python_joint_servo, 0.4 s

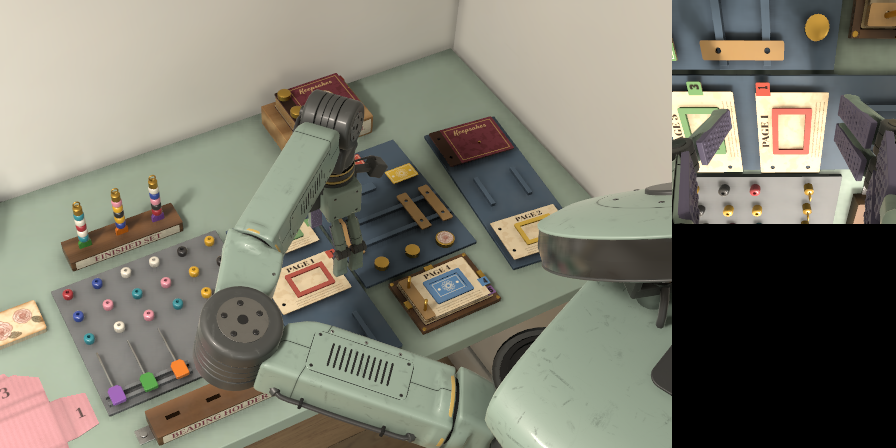R joints -35 102 84 107 77 92 39, 672 -160 71, -1 0 -100, -93 37 1, 91. Torso joints 619. Base. Camera -27 692 1328, 42 -52 -74, -76 -64 2
arm.servo_j([-0.611, 1.775, 1.464, 1.863, 1.335, 1.614, 0.679])
arm.gripper.move(0.091)
torso.move(0.619)
base.move(0.000, 0.000, 0.000)

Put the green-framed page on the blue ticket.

arm.servo_j([-0.538, 1.748, 1.521, 1.554, 1.394, 1.623, 0.922])
